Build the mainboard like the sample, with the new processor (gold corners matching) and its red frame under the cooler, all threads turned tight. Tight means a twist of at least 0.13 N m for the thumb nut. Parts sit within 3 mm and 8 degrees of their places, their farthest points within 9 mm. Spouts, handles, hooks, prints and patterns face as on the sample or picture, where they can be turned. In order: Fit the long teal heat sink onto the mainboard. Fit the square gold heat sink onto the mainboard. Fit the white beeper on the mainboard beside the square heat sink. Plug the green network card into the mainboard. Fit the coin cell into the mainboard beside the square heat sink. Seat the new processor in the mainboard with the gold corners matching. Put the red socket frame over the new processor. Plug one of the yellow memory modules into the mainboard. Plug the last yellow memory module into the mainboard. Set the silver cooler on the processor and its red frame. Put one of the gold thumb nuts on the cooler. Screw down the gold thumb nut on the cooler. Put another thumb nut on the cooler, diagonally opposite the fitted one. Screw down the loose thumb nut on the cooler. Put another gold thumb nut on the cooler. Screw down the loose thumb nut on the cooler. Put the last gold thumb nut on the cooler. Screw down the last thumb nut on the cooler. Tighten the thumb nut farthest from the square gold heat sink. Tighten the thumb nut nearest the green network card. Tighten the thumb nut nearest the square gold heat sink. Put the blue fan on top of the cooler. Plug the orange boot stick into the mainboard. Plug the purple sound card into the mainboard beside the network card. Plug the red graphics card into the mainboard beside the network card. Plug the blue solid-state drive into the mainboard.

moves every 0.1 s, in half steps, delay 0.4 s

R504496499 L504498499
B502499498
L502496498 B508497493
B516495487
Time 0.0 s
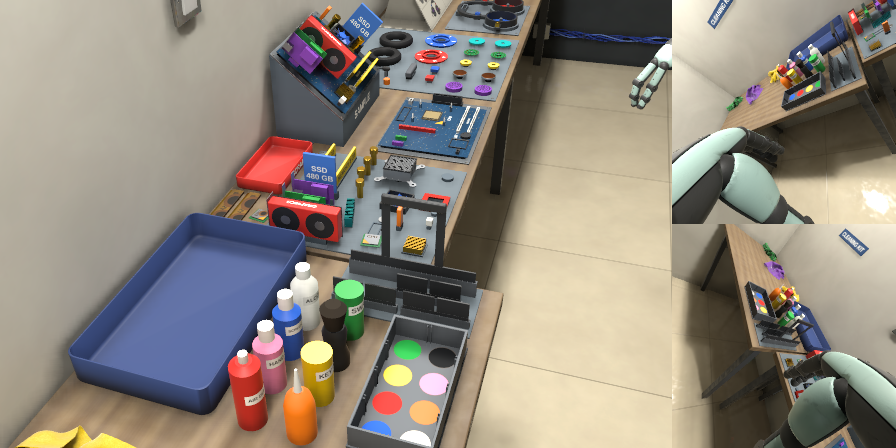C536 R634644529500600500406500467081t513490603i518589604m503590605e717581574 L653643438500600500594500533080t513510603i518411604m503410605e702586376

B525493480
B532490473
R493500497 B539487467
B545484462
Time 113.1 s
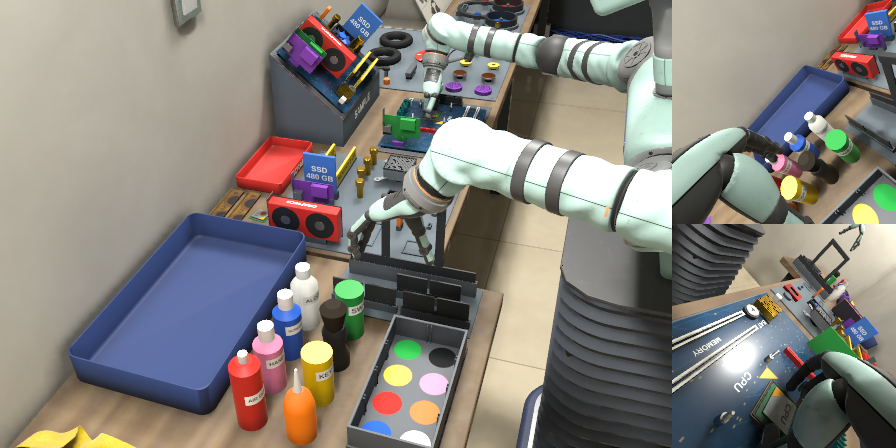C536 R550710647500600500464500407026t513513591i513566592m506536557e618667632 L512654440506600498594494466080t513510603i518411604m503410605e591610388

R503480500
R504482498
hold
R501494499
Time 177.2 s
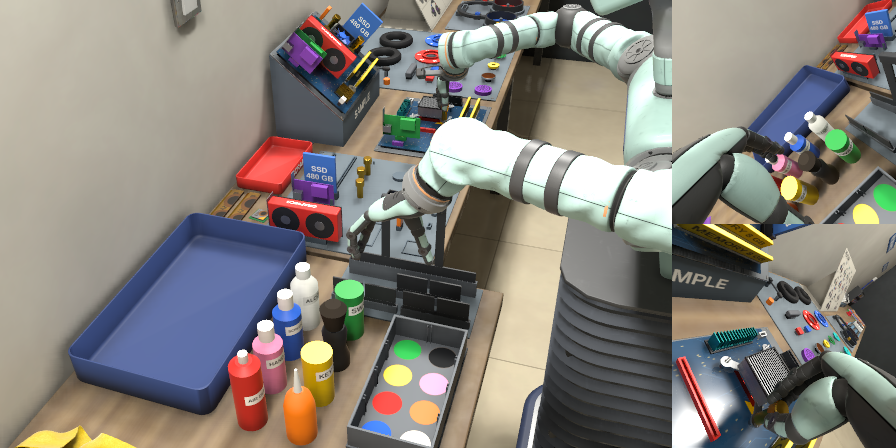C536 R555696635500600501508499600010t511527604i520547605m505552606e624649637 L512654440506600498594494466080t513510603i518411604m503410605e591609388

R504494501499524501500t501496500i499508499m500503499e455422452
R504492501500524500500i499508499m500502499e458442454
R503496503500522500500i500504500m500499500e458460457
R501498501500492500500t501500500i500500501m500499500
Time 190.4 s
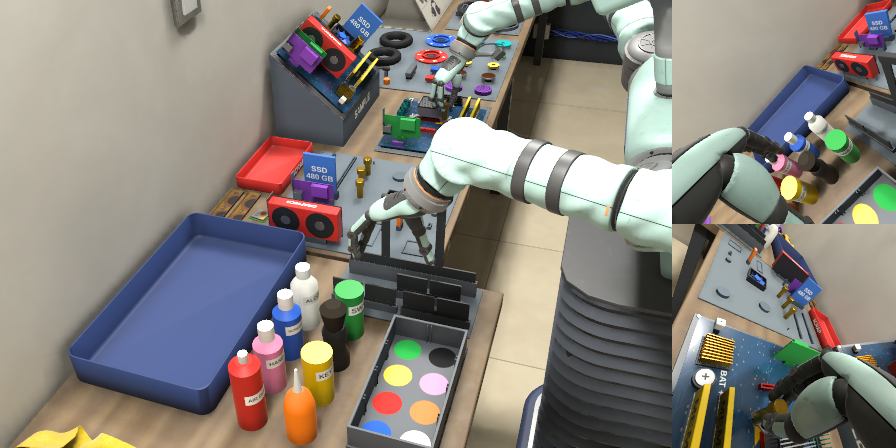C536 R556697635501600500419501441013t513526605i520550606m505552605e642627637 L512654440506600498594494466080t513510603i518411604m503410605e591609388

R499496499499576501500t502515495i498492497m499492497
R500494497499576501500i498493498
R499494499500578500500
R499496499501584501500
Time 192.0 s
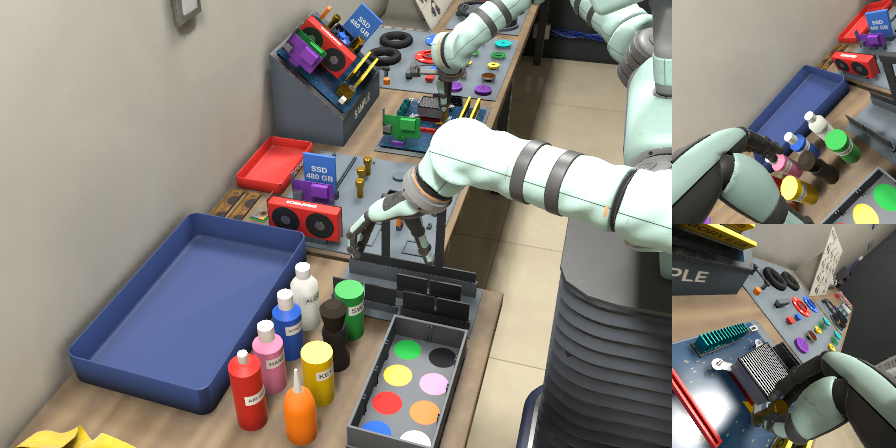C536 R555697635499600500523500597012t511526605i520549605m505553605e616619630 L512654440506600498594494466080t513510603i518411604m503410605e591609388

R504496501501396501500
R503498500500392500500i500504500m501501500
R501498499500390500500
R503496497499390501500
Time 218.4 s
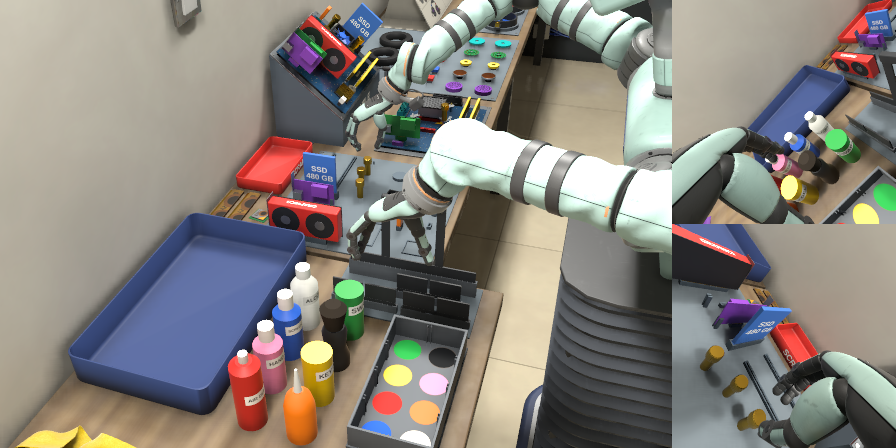C536 R508694585500600500400500500027t512519605i520559606m505559606e593622617 L512654440506600498594494466080t513510603i518411604m503410605e591609388

R504498501
R503510503
R503524503
R501528501
R501526501
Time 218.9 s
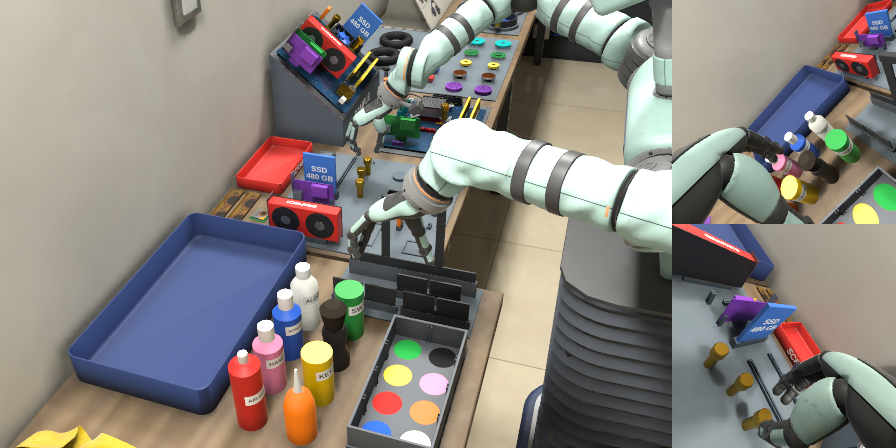C536 R508696585500600500400500500027t512519605i520559606m505559606e593624617 L512654440506600498594494466080t513510603i518411604m503410605e591609388

hold
R504502501
hold
Rt500504500i500496500m500496500
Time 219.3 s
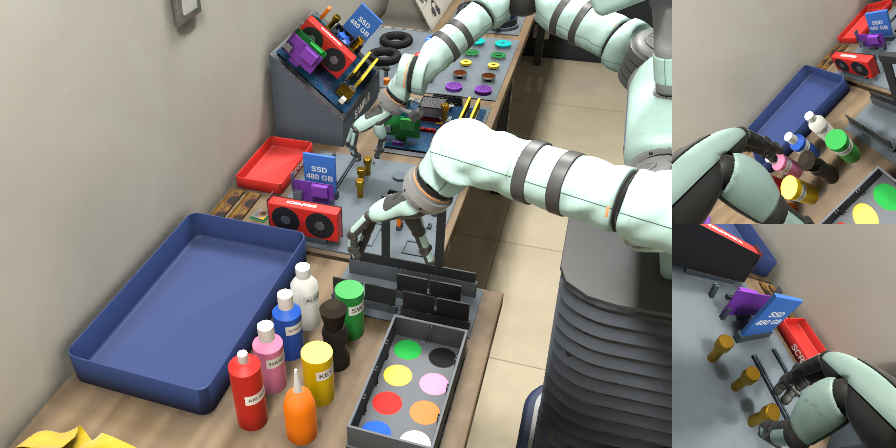C536 R508701585500600500400500500027t512519605i520559606m505559606e592626617 L512654440506600498594494466080t513510603i518411604m503410605e591609388

Rt500506500i500494500m500494500
Rm500494500
Rt500505500i500494500m500494500
Rt500505500i500494500m500494500
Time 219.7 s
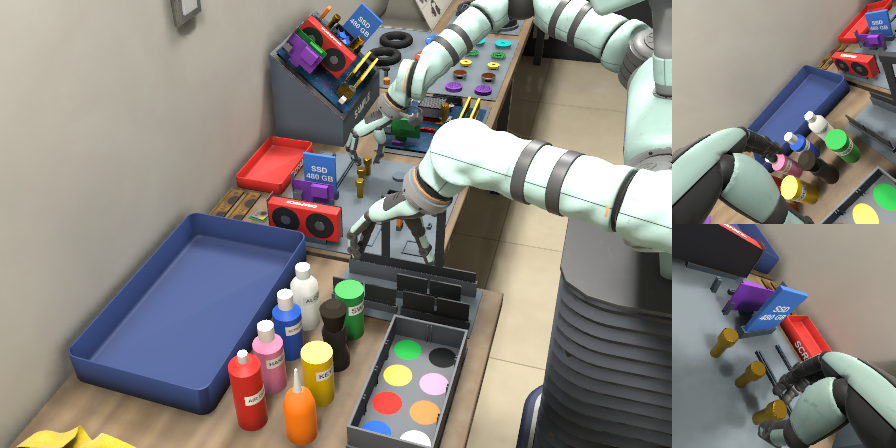C536 R508703585500600500400500500027t512519605i520559606m505559606e591628617 L512654440506600498594494466080t513510603i518411604m503410605e591609388

Rt500501500i500494500m500496500
Rt500499500i500494500m500499499
Rt500504499i500498499m500497498
Rt501511497i500497498m500494497
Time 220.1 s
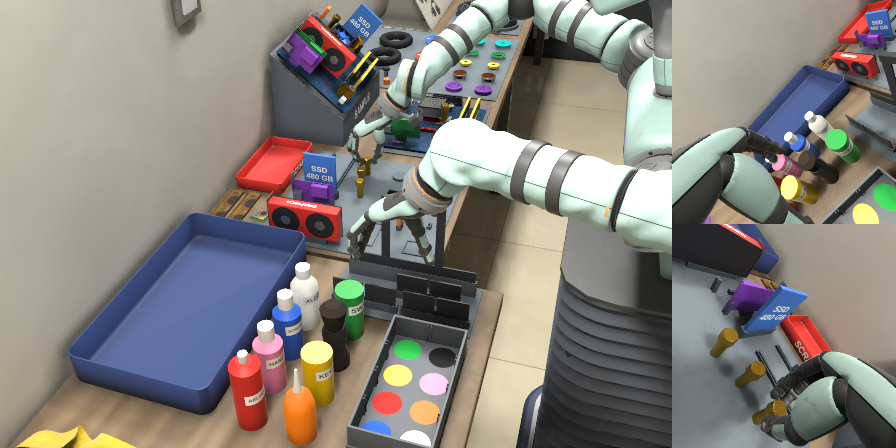C536 R508703585500600500400500500016t512525605i520553606m505553606e591628617 L512654440506600498594494466080t513510603i518411604m503410605e591609388

Rt502517495i499495498m500492497
R503494500t502515495i499495498
R503476500t501514496
R503454503
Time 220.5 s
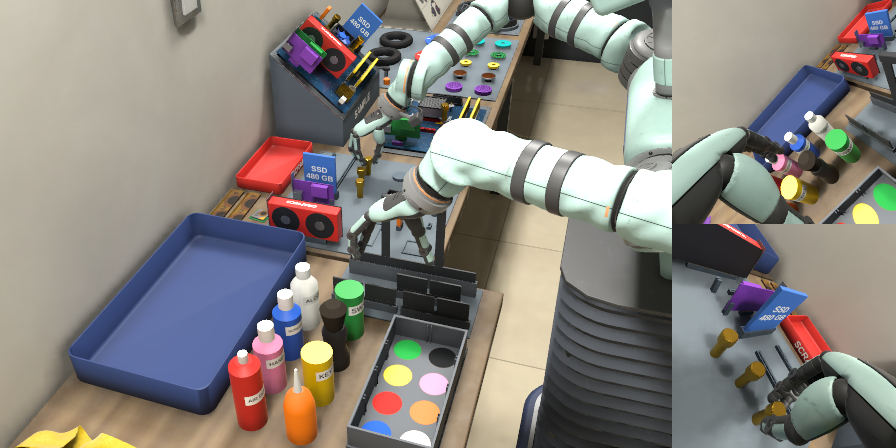C536 R508703585500600500400500500013t512524605i520548606m505551606e591628617 L512654440506600498594494466080t513510603i518411604m503410605e591609388

R506432508500498500500i499494498
R511420518500494500500e526464510
R525430544500486500500t501515495m499491496e543472524
R537448570500478500500t501516495i498493498m499490496
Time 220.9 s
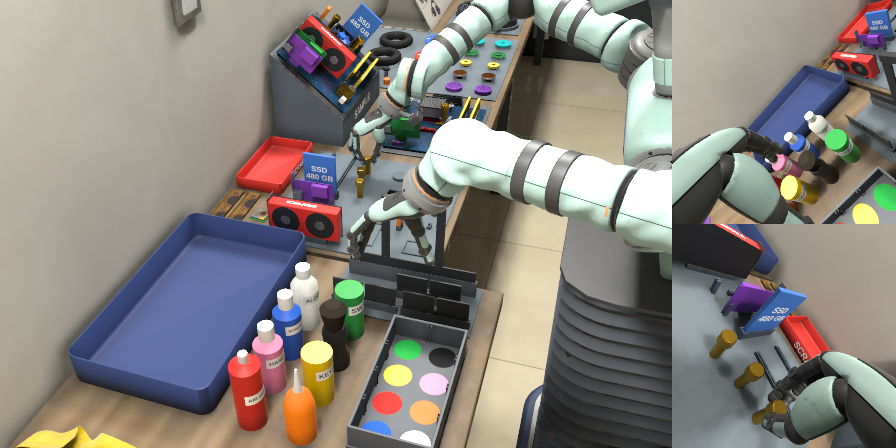C536 R508701585500600500400500500011t513527604i520548605m506551606e592627618 L512655440506600498594494466080t513510603i518411604m503410605e591609388

R545462588500474500500t502517494i498492497
R550472598500472500500
R550474598500470500500
R548472596500468500500i498493497
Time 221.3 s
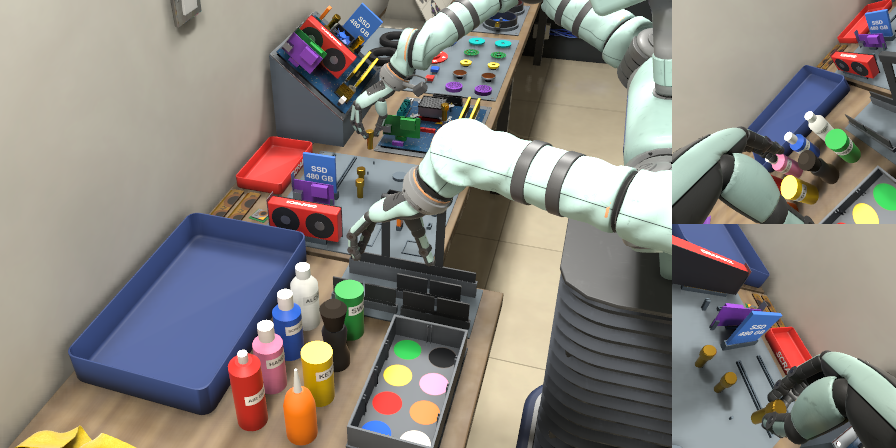C536 R511686590500600500400500494010t513527605i521548605m506551606e599620621 L512655440506600498594494466080t513510603i518411604m503410605e591609388

R550472598500468500500
R550472598500470500500
R548472596501470499500
R550474595501470499500
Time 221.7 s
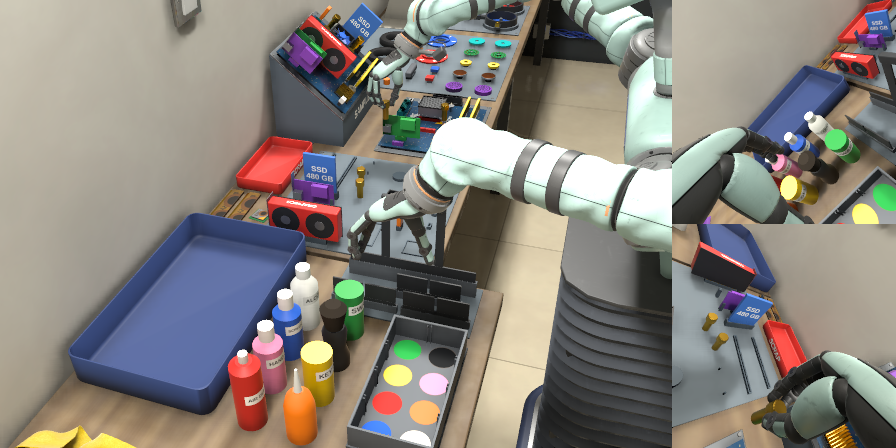C536 R521680610500600500404500474010t513527605i521548605m506551606e614623631 L512654440506600498594494466080t513510603i518411604m503410605e591609388

R548474593500470500500
R547476592500470500500e476528500
R543494584501472499500e466536496
R537518573501476499500e457538491
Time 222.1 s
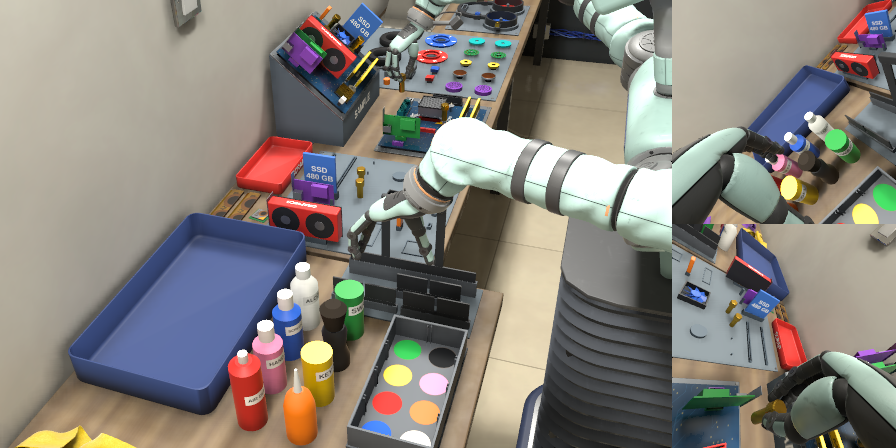C536 R531674632500600500412500452010t513527604i520548605m506551606e623627635 L512654440506600498594494466080t513510603i518411604m503410605e591609388

R524550548501484499500e466550494
R516576525501492499500e480560498
R508582509e487560499
R504572501e493552499
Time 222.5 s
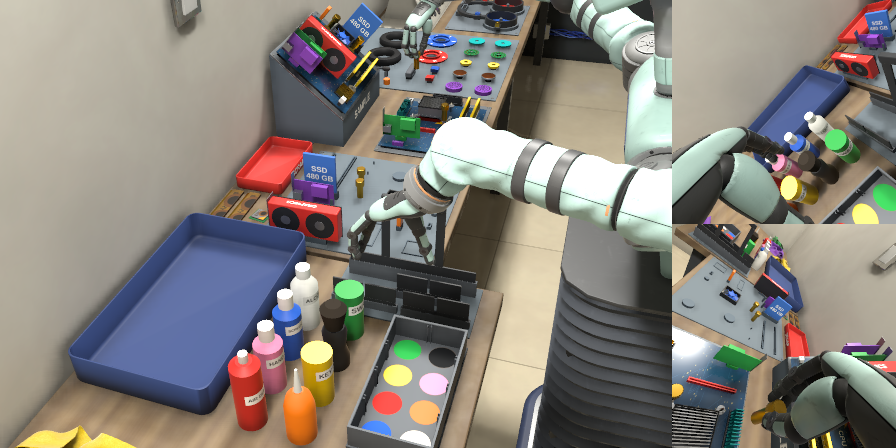C536 R541670652499600499425499434010t513527604i520548605m506551606e621633635 L512654440506600498594494466080t513510603i518411604m503410605e591609388

R503552497501500499500e493542496
R501530496e491530495
R501512496
hold
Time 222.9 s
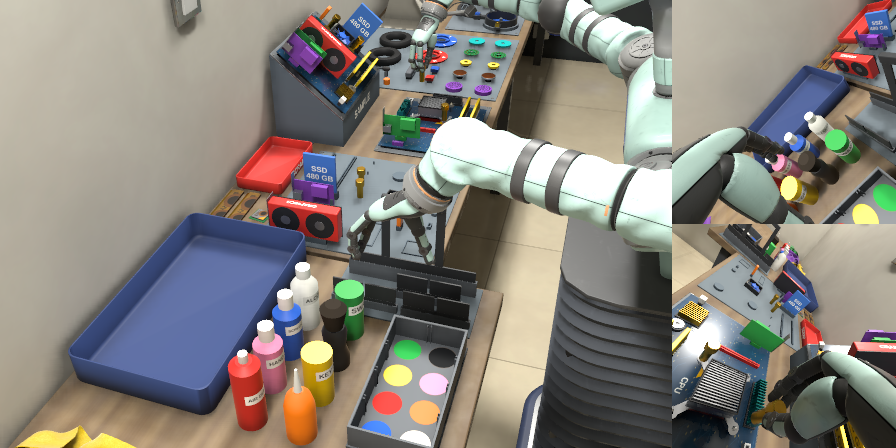C536 R545685660499600499431499428010t513527604i520548605m506551606e617644635 L512654441506600498594494466080t513510603i518411604m503410605e591609388

hold
R501496499
hold
hold
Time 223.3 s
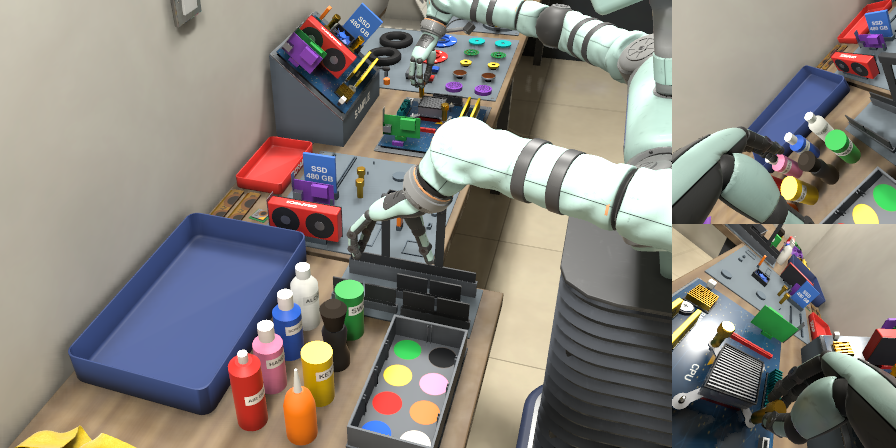C536 R545693660500600500431500428010t513527604i520548605m506551606e617650635 L512654441506600498594494466080t513510603i518411604m503410605e591609388

hold
hold
R503496497
R504496496
hold
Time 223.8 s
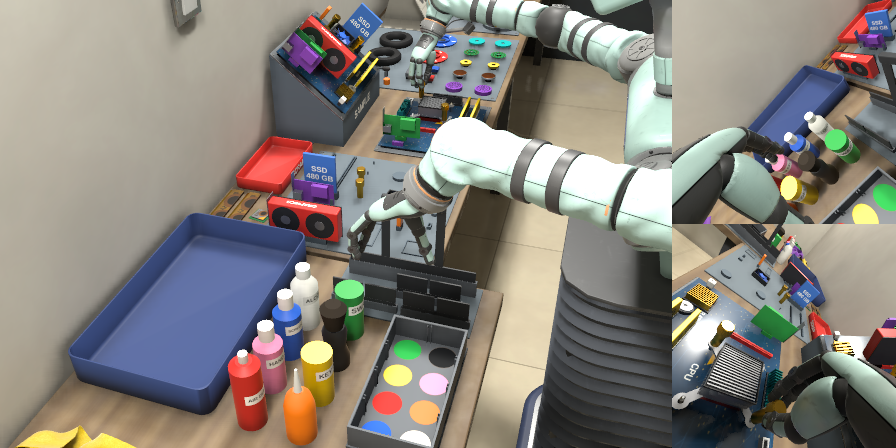C536 R545693660500600500431500428010t513527604i520548605m506551606e616651635 L512654440506600498594494466080t513510603i518411604m503410605e591609388

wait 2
R500498500
R497500500
R499502499
R501502499e493512496
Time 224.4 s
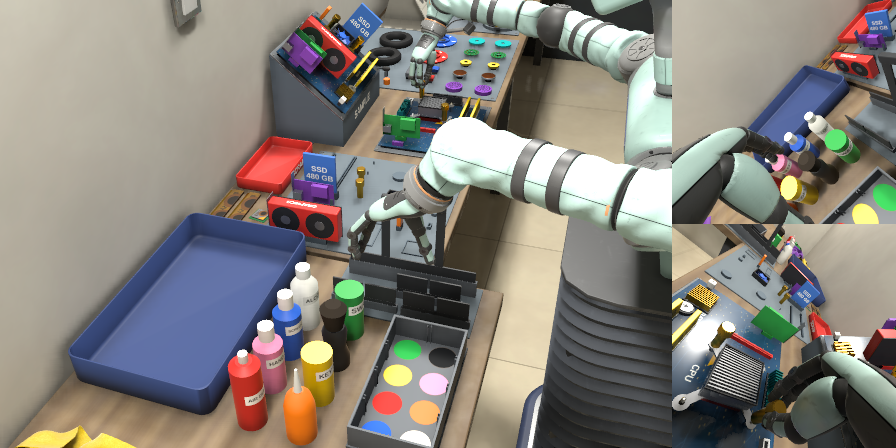C536 R545693660500600500431500428010t513527604i520548605m506551606e617651635 L512654440506600498594494466080t513510603i518411604m503410605e591609388

R503504500e494514495
R504506498
R503504497
R503504497
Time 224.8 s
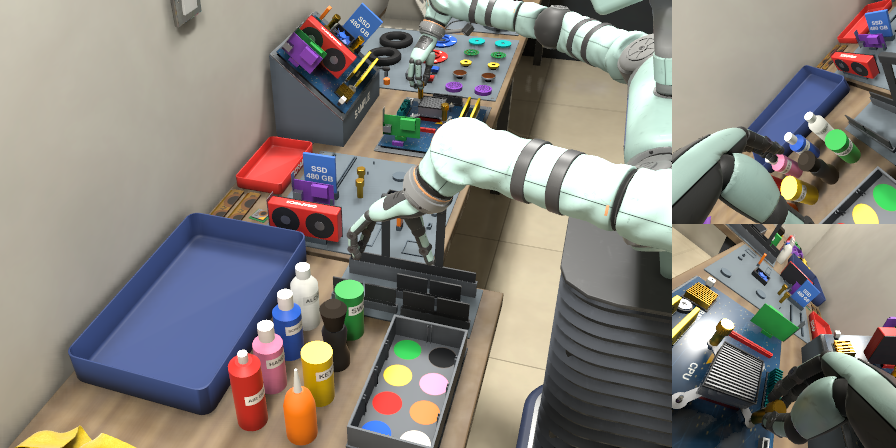C536 R544694660500600500431500428010t513527604i520548605m506551606e616651634 L512654440506600498594494466080t513510603i518411604m503410605e591609388

R501502499
hold
R501498499
hold
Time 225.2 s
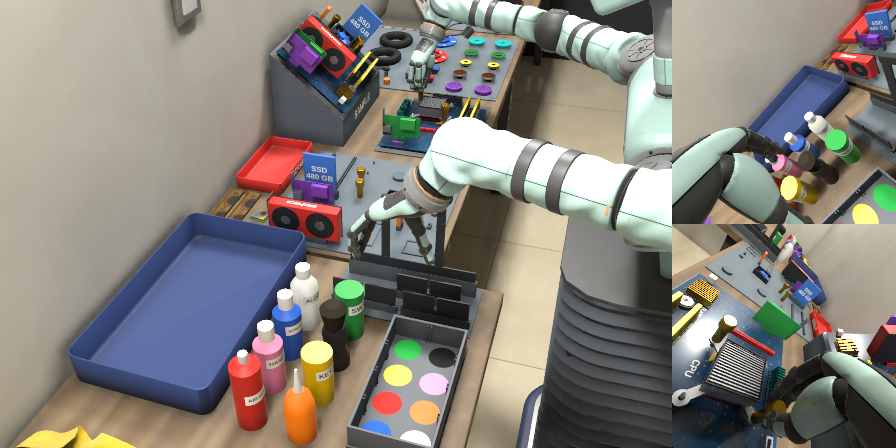C536 R544696660500600500431500428010t513527604i520548605m506551606e616653634 L512654440506600498594494466080t513510603i518411604m503410605e591609388

hold
R501498499500546500500
R501498499501592499500t500517494
R504496498501606501500
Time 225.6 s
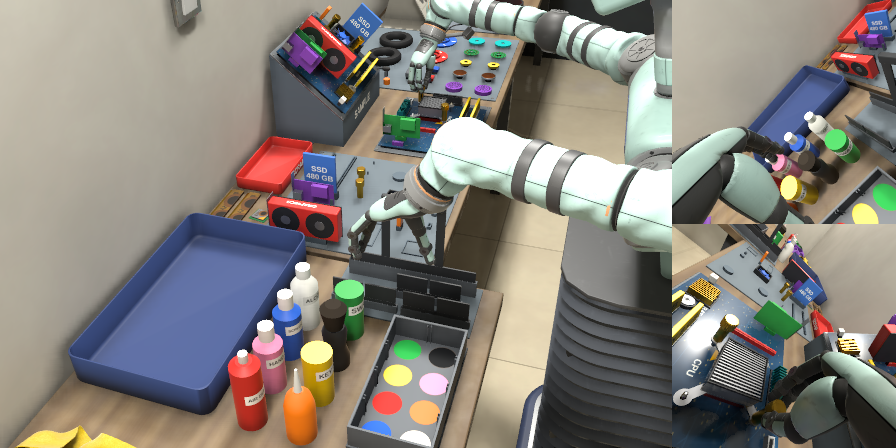C536 R545696660500600500431500428010t514527605i520548605m506550606e615653634 L512654440506600498594494466080t513510603i518411604m503410605e591609388

R503498497500608503500
R501498499500608503500
R500498497499608501500
R500498497499608501500
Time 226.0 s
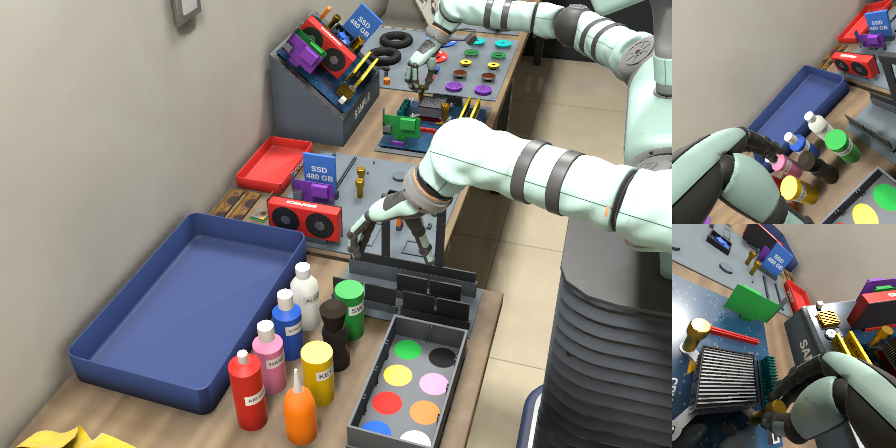C536 R544696660501600501407502464010t514527605i520548605m506550606e627652638 L512654440506600498594494466080t513510603i518411604m503410605e591609388

R500498500501608501500
R500498500501608501500m499489495
R501498501501610501500
R501498501501610501500e414510483
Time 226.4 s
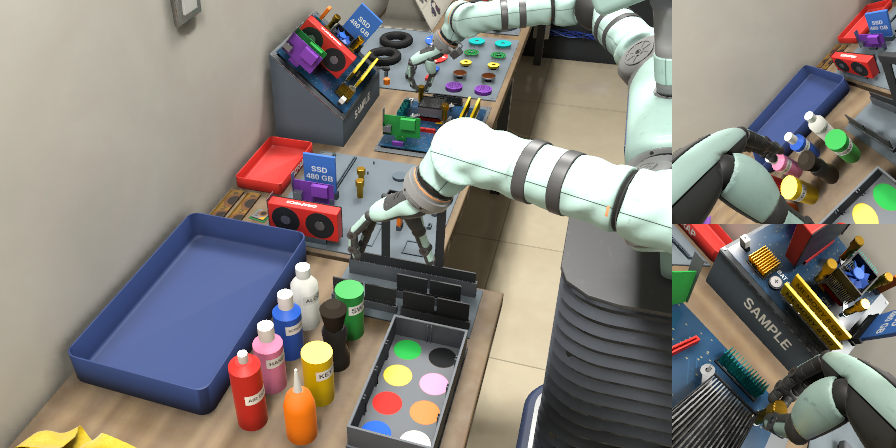C536 R544696659501600500410501543010t512527604i520548605m506551606e638643639 L512654440506600498594494466080t513510603i518411604m503410605e591609388

R503498500501608499500t502513496i499495498m499492496
R503498500501608499500t501505499i500498499m500497499
R503496500501594499500t500499500i500501500m500501500
R503496500501518499500t499499500i500501500m500501500
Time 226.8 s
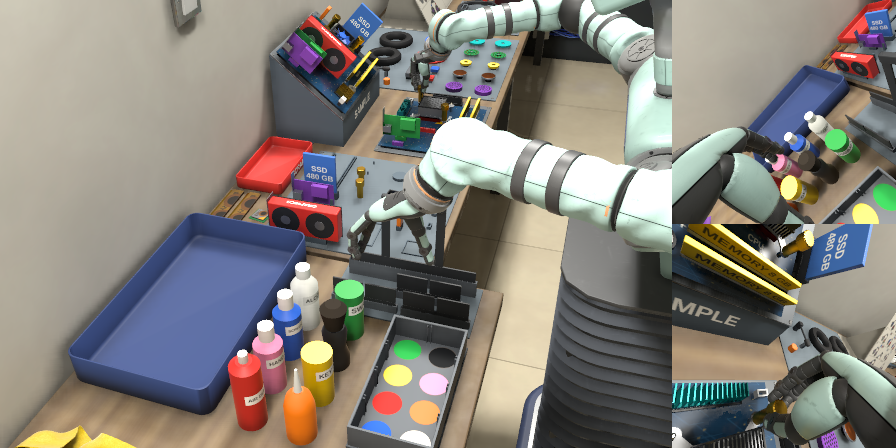C536 R544697660500600499470501595010t512527604i520548605m506551606e629644638 L512654440506600498594494466080t513510603i518411604m503410605e591609388

R503496497500438500500t500498500i499502500m500502500
R504496498501400501500t500498500i500502500m500502500
R504496498501392501500t500495500i500507500m500506500
R503496497500392500500i500508500m500504500
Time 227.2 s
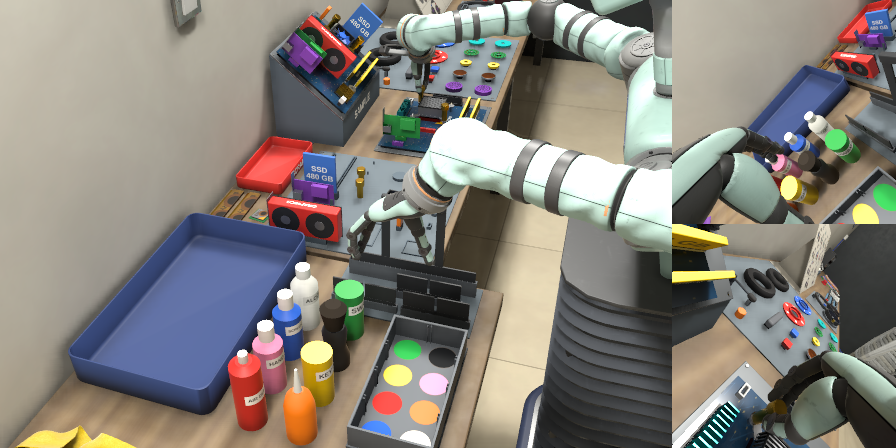C536 R544696660500600499536501593013t512526605i521549605m505553606e611645632 L512655440506600498594494466080t513510603i518411604m503410605e591609388

R501496499499392501500t501498500i499506500m500503499e569486513
R501496499499392501500i499502500m500500499
R503496500499392501500
R503494500499392501500i500499500
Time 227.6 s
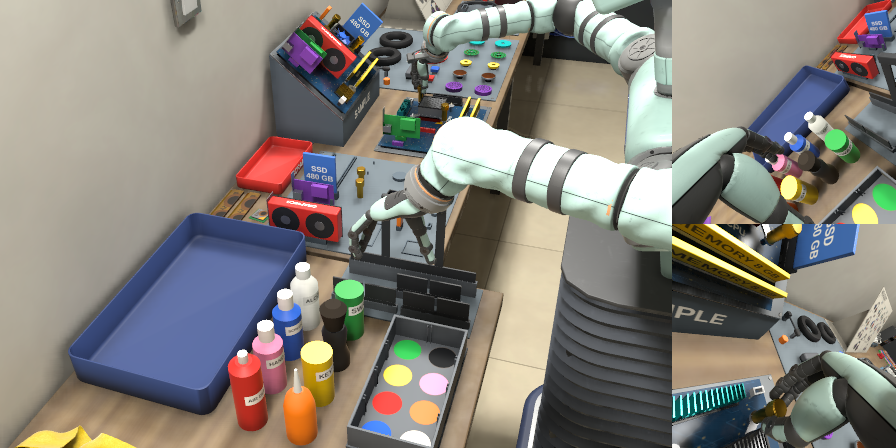C536 R544696660501600500465500594020t512522605i521554605m505556606e625645637 L513654440505600498594494466080t513510603i518411604m503410605e591609388

R504496501499392501500t500504500i500498500m500497500
R501496501499392501500t500506500i500496500m500495500
R501496501499392501500i500496500
R501498499499392501500t500505500i500495500m500495500
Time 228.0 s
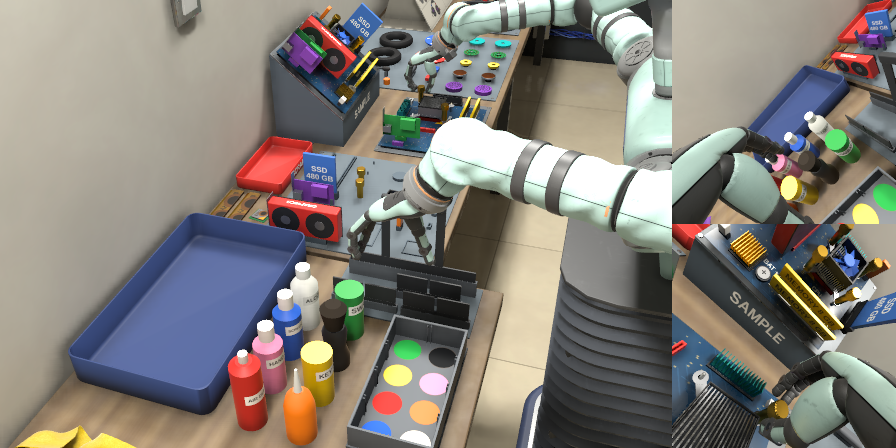C536 R544696659501600500408501538024t512521605i520557605m505558605e638643639 L512654440506600498594494466080t513510603i518411604m503410605e591610388

R503496497499406501500t500500499i500495500m500495500
R501496496500482500500i500495500m500500499
R500496497501564499500i500495500m500501500e563480516
R504496498501600499500t499501500i500498500m500499500
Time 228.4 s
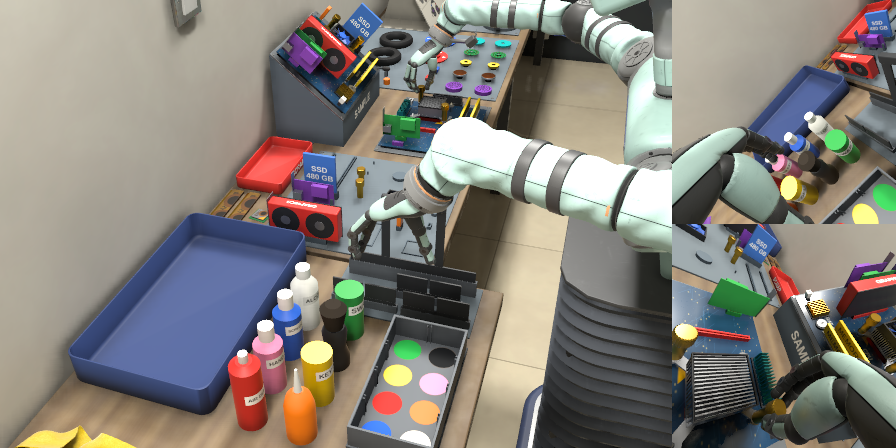C536 R545696660501600500409501459015t513526605i520554605m505553605e632650639 L512654441506600498594494466080t513510603i518411604m503410605e591610388

R504496498501608501500t501508499i500498499m500496499
R500498500501608501500t501513497i499495498m500492498
R499498499500608500500t502516495i498493497m499490496
R500498500500608500500t501514495
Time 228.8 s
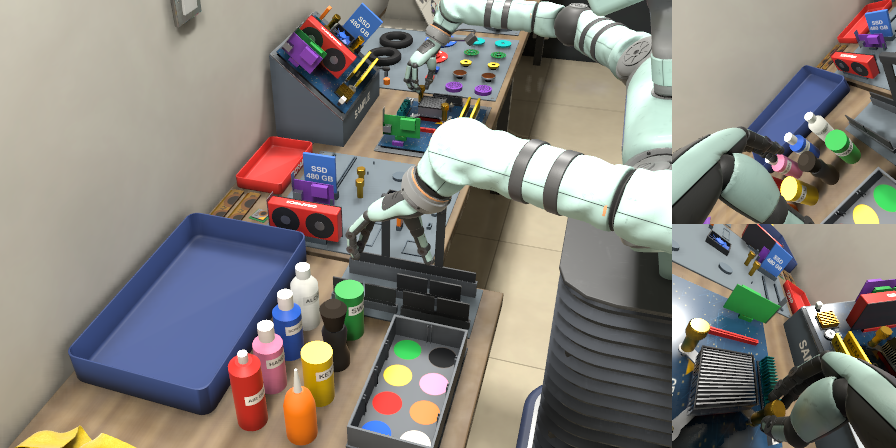C536 R544696660501600500407501464014t513524604i520549606m505552605e628652638 L512654441506600498594494466080t513510603i518411604m503410605e591609388

R501498501501608501500t501515495i499493497m499489495
R500496503503610503500t501514495
R502496504501608501500
R503496503501608499500
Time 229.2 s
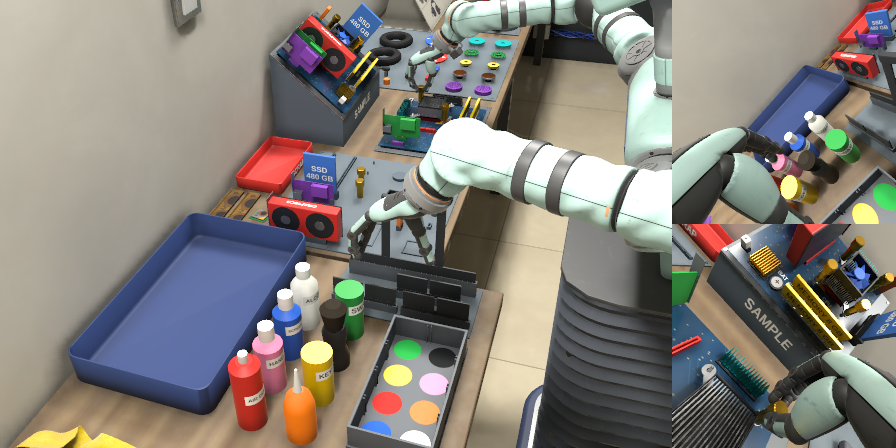C536 R544696659502600499410502543010t513528604i520548605m505552606e638642639 L512654440506600498594494466080t513510603i518411604m503410605e591609388

R503496503501608499500t500511497i499496499m500492497
R504496501503608500500t499504499i499498499m500497499e406502468
R504496501503592500500t499500500i500501500m500501500
R503496500501518499500t499499500i500501500m500502500
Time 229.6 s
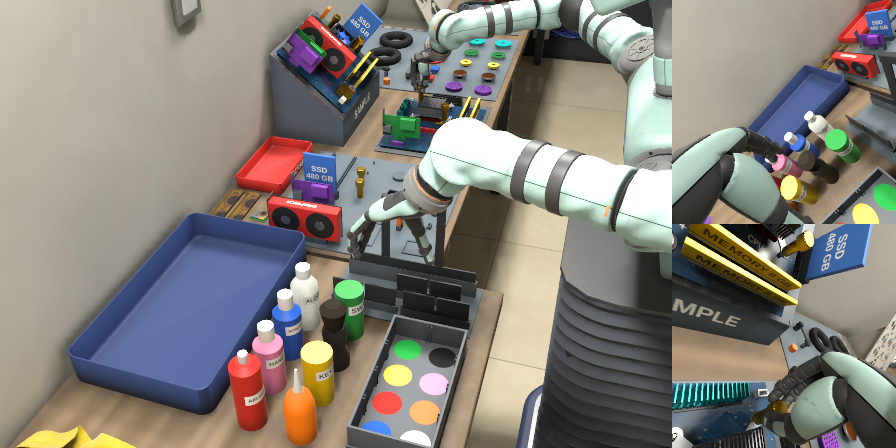C536 R544696660500600499470501595009t514528604i521547605m505552605e629643638 L512654440506600498594494466080t513510603i518411604m503410605e591609388

R504498498501436499500t500499500i500502500m500502500
R505496497500400500500t500498500i500502500m500502500
R504496498499392501500t500496500i500504500m500504500
R501496499499390501500i500503500
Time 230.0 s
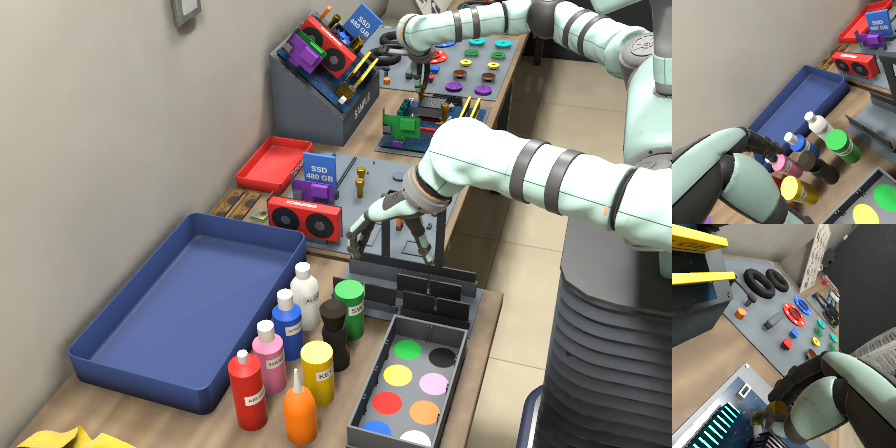C536 R544696660500600500536500593012t513527604i521548605m505553606e611644632 L512655440506600498594494466080t513510603i518411604m503410605e591609388

R500496497500390503500t500498500
R501496499500390503500i500503500
R504496498499390501500
R503494500500390503500t499499500i499503500
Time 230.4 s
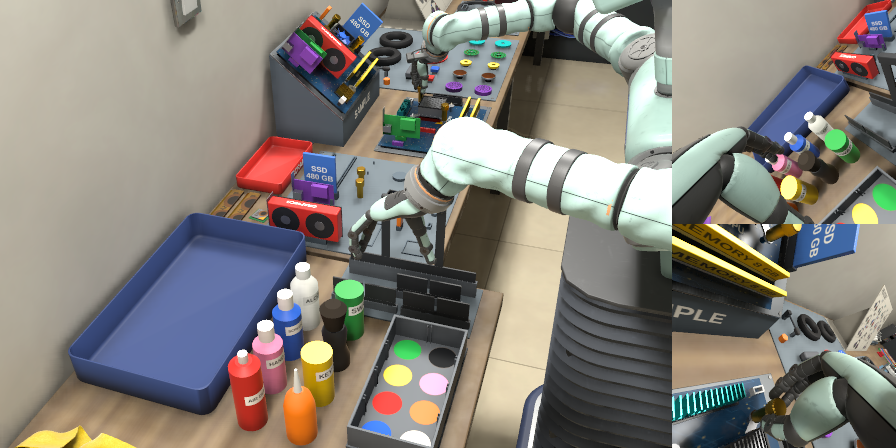C536 R544697660501600499466501594018t513524604i521552605m505556606e625644637 L513654440505600498594494466080t513510603i518411604m503410605e591609388

R501492501500390503500t499503500i499498500m500496499
R501494501500392503500t499505500i499496500m500494499
R501496501499392504500t500505500
R501496499499392501500t500505500i500496500m500495500
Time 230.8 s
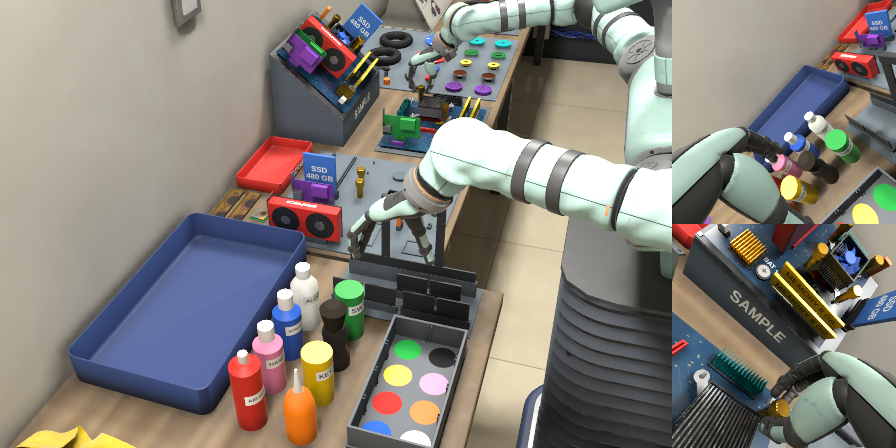C536 R545697659502600500408502539022t513522604i521555605m505558606e637642639 L512654440506600498594494466080t513510603i518411604m503410605e591609388

R501496496499406501500t500499500i500496500m500501500
R501496496500482500500t500503499i500499500m500499500e478498494
R500496497501564499500t500510497i499498499m500497498
R504496498501600499500t501517495i499496498m500493497
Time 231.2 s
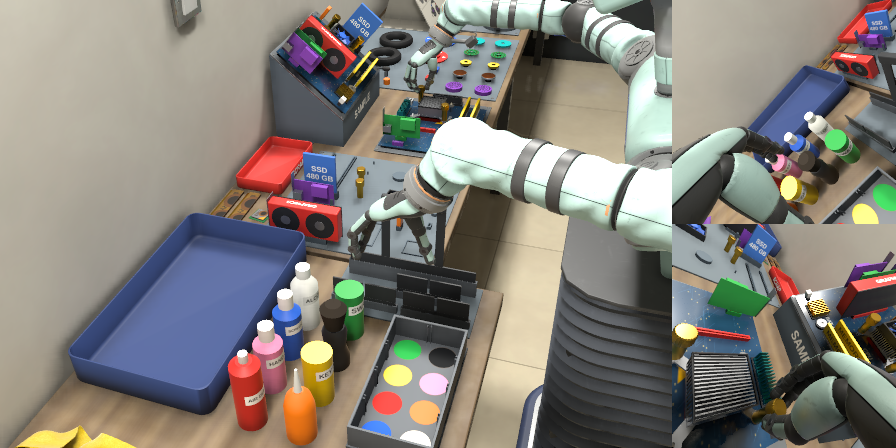C536 R545696660500600500409500459014t513526605i520552605m505553605e632650639 L512654441506600498594494466080t513510603i518411604m503410605e591609388

R503494497501608501500t502517494i499494497
R500496497501608501500t503515495i499492497m500492497
R498496496500606503500
R497494497500606503500
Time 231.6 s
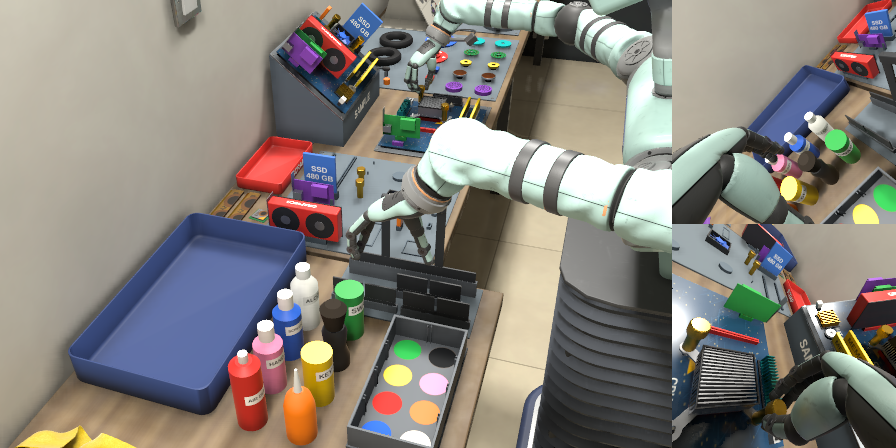C536 R545697660501600500407501464012t512526604i520551605m505552605e628651638 L512654441506600498594494466080t513510603i518411604m503410605e591609388

R499494499501608501500t504514495
R497494500501610501500
R499494501503608500500
R500494500501608499500
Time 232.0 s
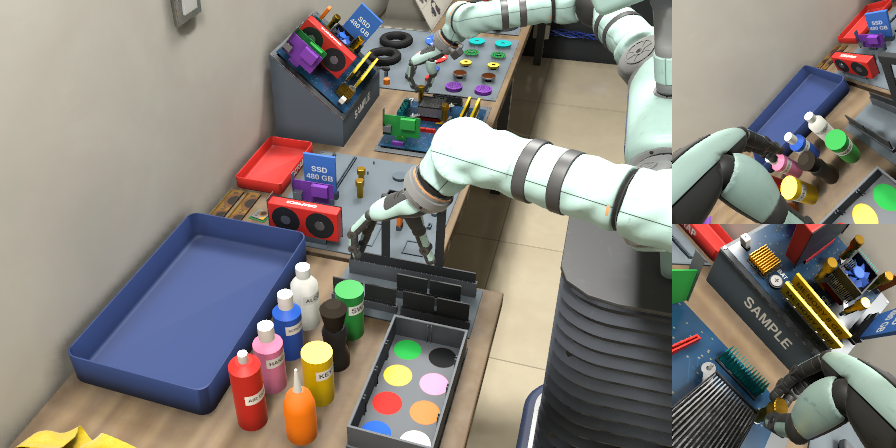C536 R545697660501600499410501543011t511528604i520550604m506552605e638642639 L512654440506600498594494466080t513510603i518411604m503410605e591609388

R499494501501610499500t503511497i499495499m499494498e405508475
R501494501501610499500t501504499i500498499m500498499
R501494501504600498500t499500500i500501500m500501500
R500494500504562498500t499499500i500501500m500502500
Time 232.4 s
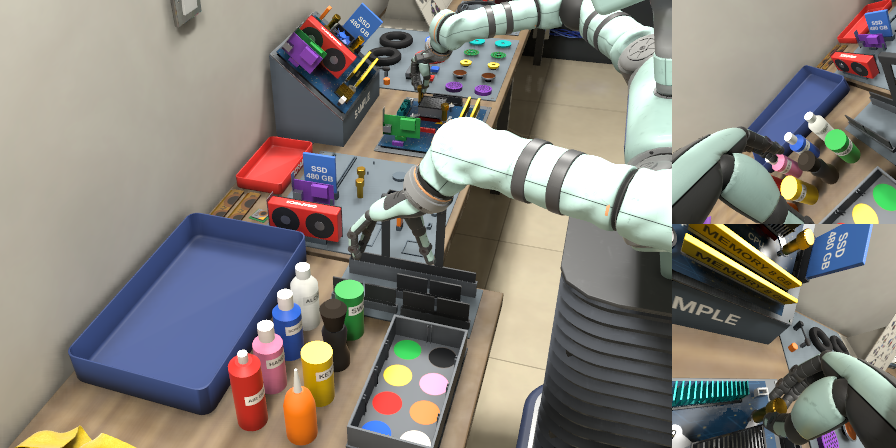C536 R544697660500600499470501595011t512528604i520550605m506551605e629643638 L512654440506600498594494466080t513510603i518411604m503410605e591609388

Rt500499500i500502500m500502500
Rt501498500i500503500m500502500
Rt501497500i500504500m500503500
Ri500502500
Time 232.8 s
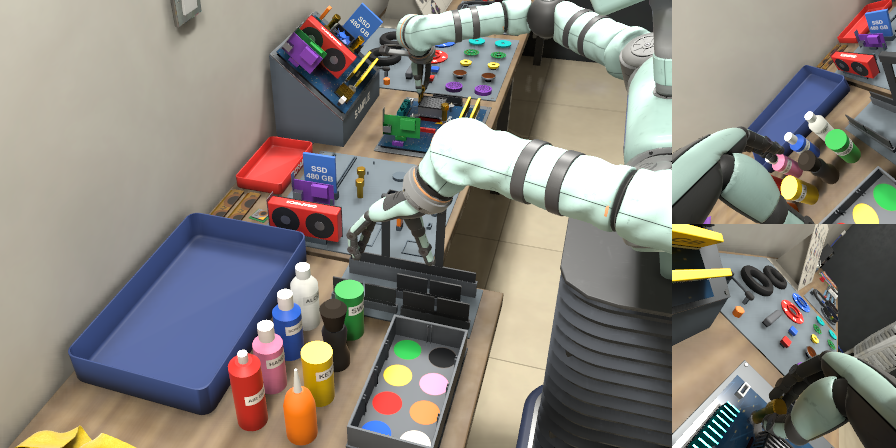C536 R544697660499600500543501590013t511526604i520551605m505553605e610644632 L512655440506600498594494466080t513510603i518411604m503410605e591609388

Rt500498500i500502500
Ri500502500
R501498501t501499500
Ri500502501
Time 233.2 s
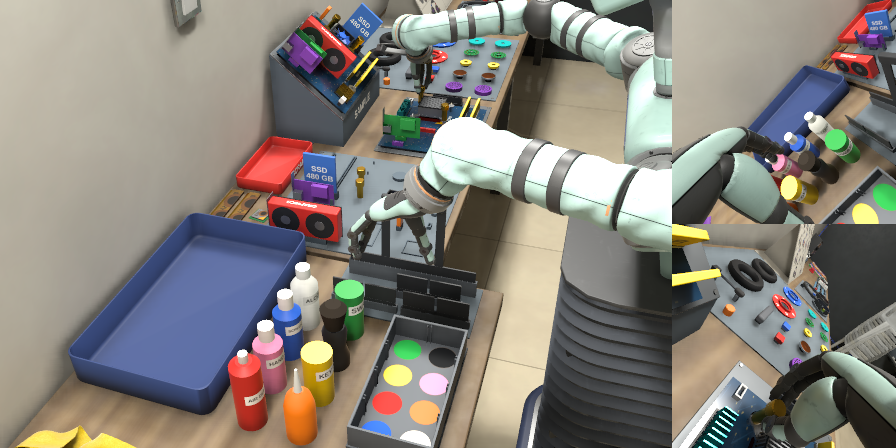C536 R544696660500600500546500589019t512524604i520554605m505556605e608643631 L513654440506600498594494466080t513510603i518411604m503410605e591609388

hold
hold
R501498499500456500500
R501498499499410499500
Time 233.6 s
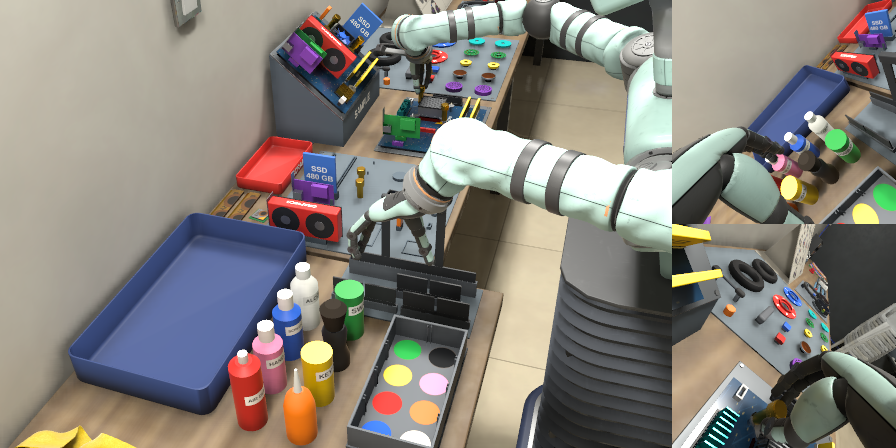C536 R544697660500600500546500589022t512522604i520556605m505557605e608644631 L512654440506600498594494466080t513510603i518411604m503410605e591609388

R504496498500394500500
R504494498499392501500
R503496497499390501500
R503496497499390501500e569486513
R503496497499392501500
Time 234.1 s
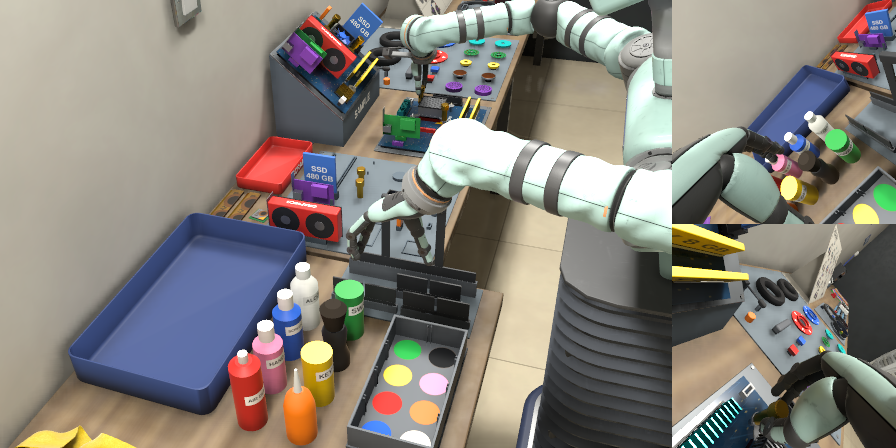C536 R544697660501600500515500599023t513522604i520557606m505557605e615644634 L512655440506600498594494466080t513510603i518411604m503410605e591609388

R503496497499392501500
R503494500500392503500
R503496503500392503500t500503500i500496500m500497500
R503496503499392501500t500505500i500494500m500495500
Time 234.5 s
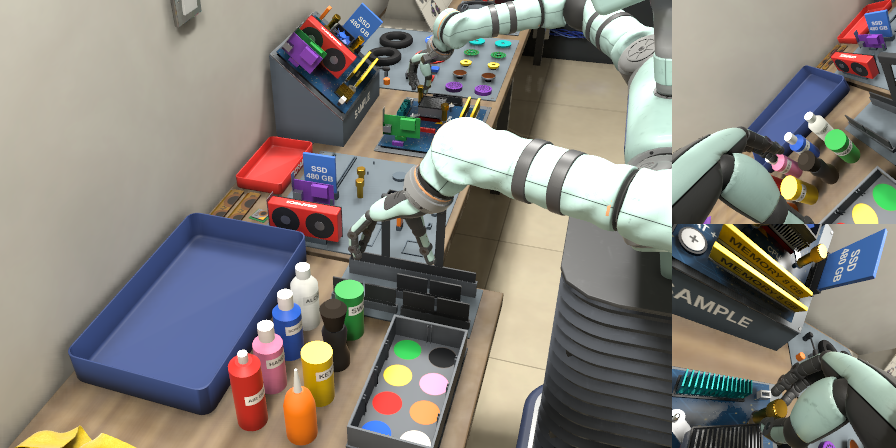C536 R544697660501600500438501579023t513522604i520557606m505557605e633642639 L513654440506600498594494466080t513510603i518411604m503410605e591610388

R500496500499392501500t500505500i500494500
R501496499499392501500t500505500i500493500m500495500
R503496497499406501500t500499500i500493500m500495500
R501498496500482500500t500501500i499497500m500499500
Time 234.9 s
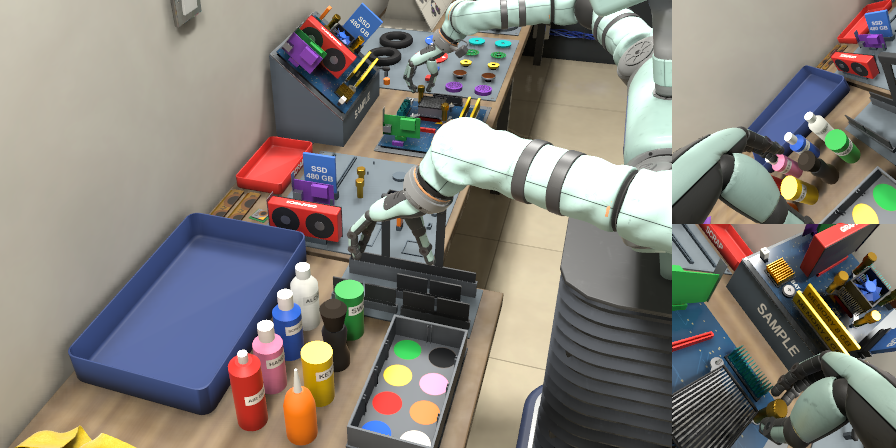C536 R545697660501600501400501509022t513522604i520557606m505556605e637644639 L513654440506600498594494466080t513510603i518411604m503410605e591610388

R503498497501564499500t500508498i498496498m500498499
R506496500501600499500t501516495i498496497m500497498
R503496500501608501500t502519494i498493497m500494497
R499496499501610501500t502516494m499492496
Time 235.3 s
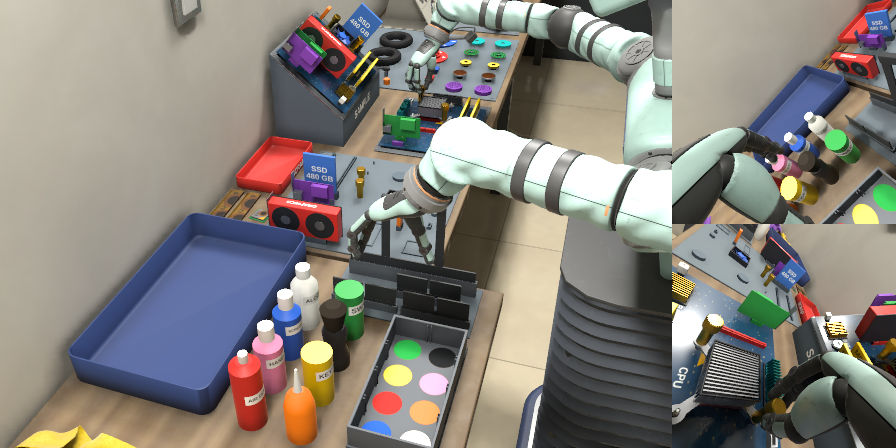C536 R545696660500600500423499437013t513526605i521550606m505551606e621653636 L512654441506600498594494466080t513510603i518411604m503410605e591610388

R497496497500608503500t502515495i498491497
R499496499500606503500
R499496499500608503500i499492497
R499496501501610501500
